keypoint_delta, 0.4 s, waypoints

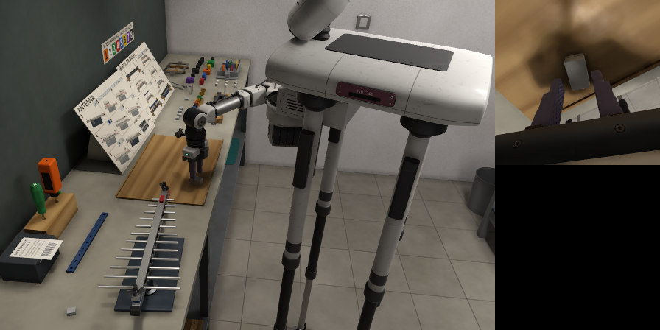R -154 863 1311, -1 100 -1, 42 1 91, 36. Base. Camera 917, 2 53 85, 100 -4 0

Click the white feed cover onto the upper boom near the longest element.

R500528501499500501499500501 B500500500
